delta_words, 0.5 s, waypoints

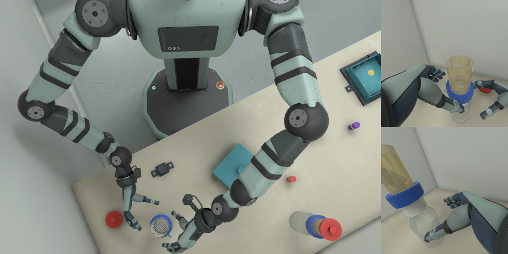R -131 1027 -64, 75 39 -53, -58 2 -81, 81, tips 12 -8 104, 18 86 105, 3 87 105, -11 87 102. L -52 939 -100, -63 76 15, 25 1 97, 77, tips 13 6 104, 17 -84 105, 3 -84 105, -11 -84 102. Base. Camera 1906, 1 98 21, 100 -1 0

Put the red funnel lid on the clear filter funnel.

R left 60 up 3 away 25 tipaway 9 cw 22 tipleft 5t501499500i500499500m500500500r500500500 L right 53 up 32 near 13 tipaway 0t500500500i500500500m500500500r500500500 B500500500
